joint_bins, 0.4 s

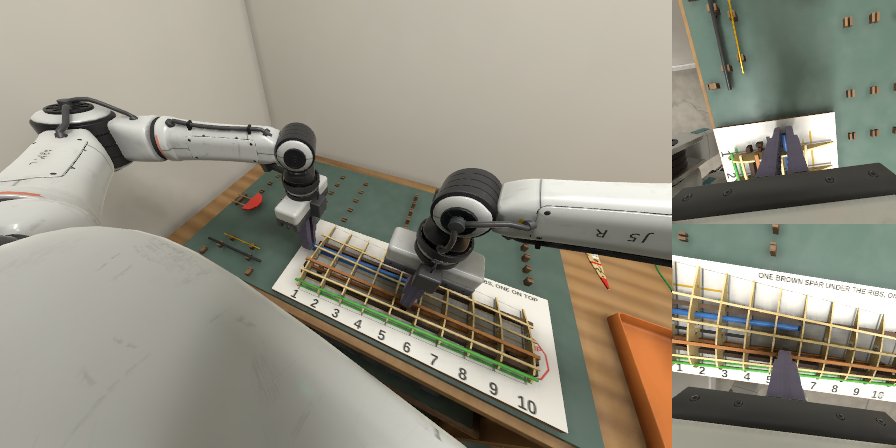R joints 104 6 -110 102 -79 69 -98, 365 29 74, 0 1 -100, 15 -99 -1, 0. L joints 80 67 -89 121 82 -86 154, 376 290 53, 0 2 -100, 99 16 0, 9. Torso joints 397. Base. Head 34 49. Camera 134 44 504, 55 37 -75, 56 -83 0

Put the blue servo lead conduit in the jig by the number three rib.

128 128 128 128 128 128 128 0 128 124 128 128 127 127 132 48 128 128 128 128 128 128
